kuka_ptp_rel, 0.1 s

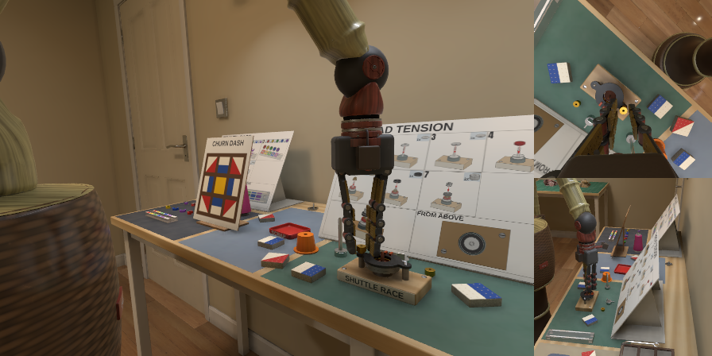R joints 10 24 34 88 0 34 103, 592 -94 66, 0 0 -100, -92 39 0, 22. Torso joints 248. Base. Camera 271 -515 251, 34 93 -13, 93 -35 -5

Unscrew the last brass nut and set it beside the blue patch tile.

PTP_REL {A1 -0.06, A2 0.09, A3 -0.06, A4 -0.11, A5 -0.22, A6 0.28, A7 13.29}
